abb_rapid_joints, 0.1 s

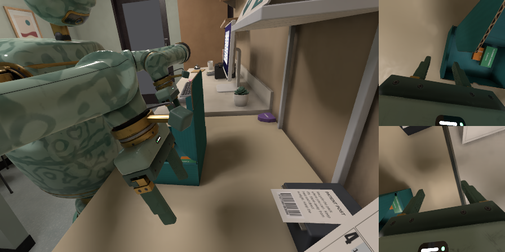R joints 104 72 -92 137 -136 101 -141, 417 -283 122, 34 -2 -94, -7 -100 0, 90. L joints 103 36 -92 142 111 -111 138, 359 111 110, 32 -2 -95, -7 -100 0, 54. Torso joints 300. Base. Camera 491 -526 364, -14 90 -42, 99 11 -9
T_ROB_R: MoveAbsJ [104.3,71.9,-91.7,137.2,-136.0,101.0,-141.3], vmax, fine, tool0;
T_ROB_R: g_MoveTo 90.3;
T_ROB_L: MoveAbsJ [103.4,35.7,-92.1,141.8,111.0,-111.2,138.5], vmax, fine, tool0;
T_ROB_L: g_MoveTo 53.7;
Set_torso [299.6];
Set_base [0.0,0.0,0.0];

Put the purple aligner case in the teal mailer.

T_ROB_R: MoveAbsJ [104.3,71.9,-91.7,137.2,-136.1,101.1,-141.3], vmax, fine, tool0;
T_ROB_L: MoveAbsJ [100.7,48.3,-89.5,141.3,110.3,-109.6,124.6], vmax, fine, tool0;
Set_base [0.2,0.0,0.0];
